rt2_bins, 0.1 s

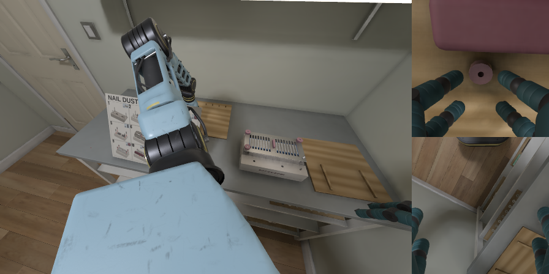R 411 -22 275, 0 0 -100, 0 100 0, 112, tips 19 -66 131, 19 66 131, -19 66 131, -19 -66 131. L 187 699 37, 4 8 -100, -88 47 0, 34, tips 19 25 131, 19 -25 131, -19 -25 131, -19 25 131. Base. Head 72 49. Camera 76 77 577, 20 63 -75, 95 -30 0

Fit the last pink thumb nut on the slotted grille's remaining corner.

0 128 128 128 128 128 128 0 128 128 128 128 128 128 128 128 128 128 128 128 128 128 128 128 128 128 178 128 128 128 128 128 128 128 128 128 128 128 128 128 128 128 128 128
